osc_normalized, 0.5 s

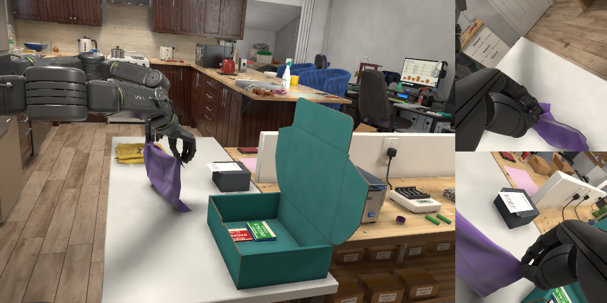R 596 -92 957, 5 3 -100, 88 47 6, 0, tips 14 38 102, 18 51 105, 3 47 104, -10 44 102, -23 46 92. L 526 102 958, 0 0 -100, 17 98 0, 0, tips 12 -41 101, 19 -47 106, 3 -43 104, -11 -41 102, -23 -42 92. Base. Camera 432 -1029 1302, 30 90 -31, 96 -28 9

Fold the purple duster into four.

[-0.230, -0.081, -0.212, 0.000, 0.000, 0.000, 1.00, 0.000, 0.000, 0.000, 0.000, 0.000, 0.000, 0.000, 0.000, 0.000, 0.000, 0.000, 0.000, 0.000, 0.000, 0.000, -0.223, -0.082, -0.207, 0.000, 0.000, 0.000, 1.00, 0.000, 0.000, 0.000, 0.002, 0.008, -0.003, 0.004, 0.007, 0.003, 0.000, 0.000, 0.000, 0.000, 0.000, 0.000, 0.000, 0.000, 0.000]
